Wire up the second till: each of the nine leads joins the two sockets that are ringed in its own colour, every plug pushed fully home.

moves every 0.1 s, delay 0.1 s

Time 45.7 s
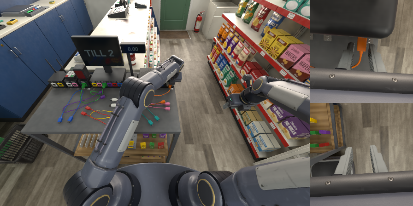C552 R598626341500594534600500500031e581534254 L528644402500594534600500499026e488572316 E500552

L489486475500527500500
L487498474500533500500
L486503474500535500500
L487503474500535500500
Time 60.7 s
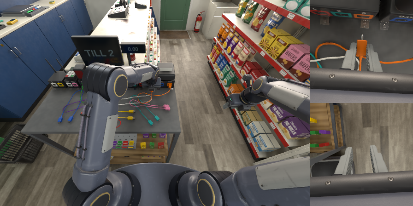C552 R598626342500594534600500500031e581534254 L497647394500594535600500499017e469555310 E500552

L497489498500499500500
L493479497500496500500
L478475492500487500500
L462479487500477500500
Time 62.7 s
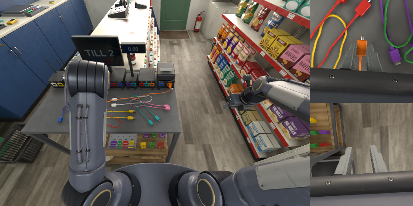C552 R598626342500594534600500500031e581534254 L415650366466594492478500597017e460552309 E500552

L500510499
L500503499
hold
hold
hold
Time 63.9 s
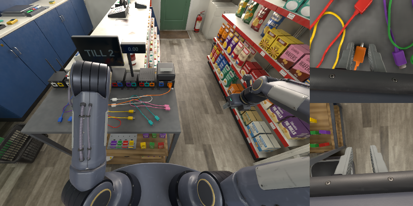C552 R598626342500594534600500500031e581534254 L415654366466594493478500598026e460554311 E500552

L500494497
L500483493
L499476494500507500500
L497475499500519500500
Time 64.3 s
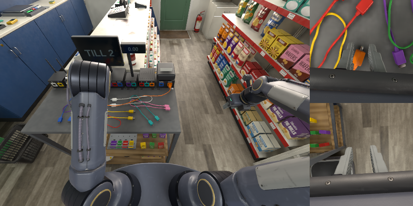C552 R598626341500594534600500500031e581534254 L415651365466594493478500598026e460552309 E500552

L495482506500529500500
L495490512500536500500
L495496515500539500503
L495498516500540500500
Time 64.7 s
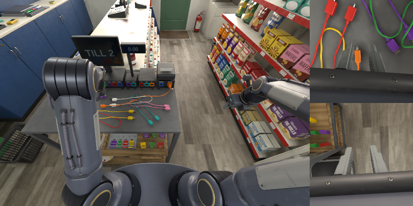C552 R598626342500594534600500500031e581534254 L413644367466594506517500599026e454545302 E500552

L496498516500540500500
L496498516500540500500
L496497516500540500500
L496497516500540500500
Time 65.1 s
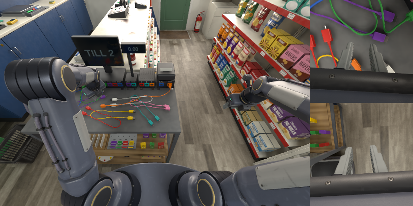C552 R598626342500594534600500500031e581534254 L412643375475594524569500572029e441543298 E500552

L496497516501540500500
L495497515501540500500
L496498515500540500500
L496498515500541500500
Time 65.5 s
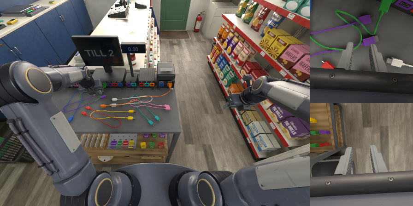C552 R598626342500594534600500500031e581534254 L410642382493594534598500521029e426546296 E500552

L496498515500541500503
L496497515500541500500
L497498514500540500500
L497498514501539500500
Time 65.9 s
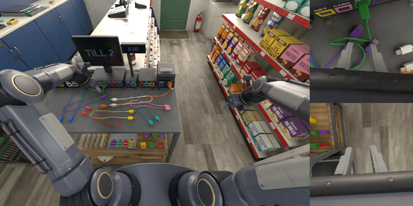C552 R598626342500594534600500500031e581534254 L408642388511594532595500469029e414555300 E500552

L497498512501534500500
L497498509500525500500
L499499505500516500500
hold
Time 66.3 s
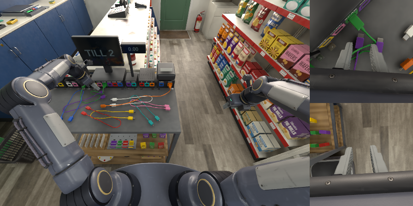C552 R598626342500594534600500500031e581534254 L407641394527594522564500423032e408566307 E500552

hold
hold
L500499499
hold
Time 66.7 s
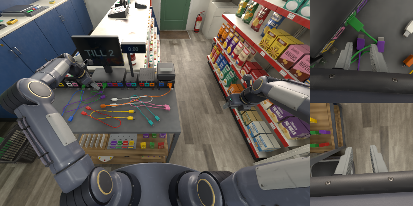C552 R598626341500594534600500500031e581534254 L407641395528594520559500419032e408568308 E500552

L501499500
hold
L501499499
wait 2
L502509500500500500493
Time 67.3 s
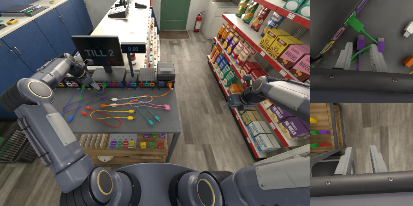C552 R598626342500594534600500500031e581534254 L407641395528594520559500419032e408568308 E500552

L504519502
L506523503
L506520503
L505518502
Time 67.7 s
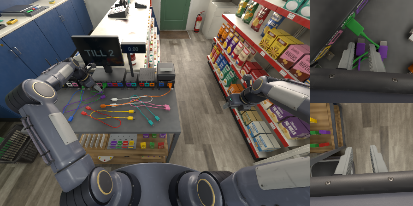C552 R598626342500594534600500500031e581534254 L409649396528594520559500419025e408570310 E500552

L503517501
L496511497
L490504492
L492500493501500501500
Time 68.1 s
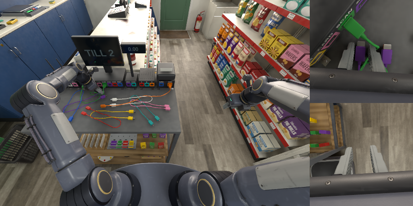C552 R598626341500594534600500500031e581534254 L409654396528594520559499419025e407573312 E500552

hold
L499500498
hold
L499500498500500500475
hold
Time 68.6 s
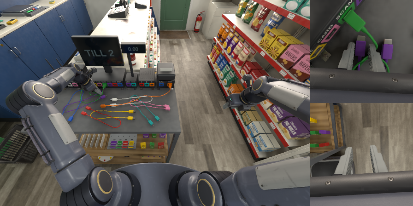C552 R598626342500594534600500500031e581534254 L407654395528594521559501420025e406572310 E500552

hold
hold
hold
hold
L500490495
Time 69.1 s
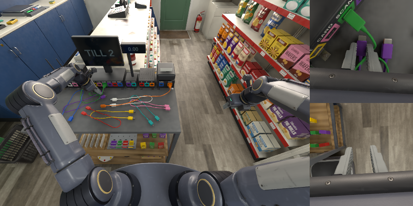C552 R598626342500594534600500500031e581534254 L407654395528594521559500420017e406572310 E500552

L500478491
L503464487500495500500
L506458486500489500500
L511467491500478500500
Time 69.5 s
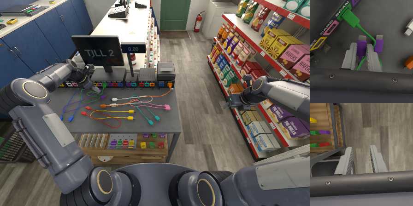C552 R598626341500594534600500500031e581534254 L408644391526594522564501423017e407566306 E500552

L516484498499468500500
L519494503500463500500
L519499504500461500500
L519507505500463500500
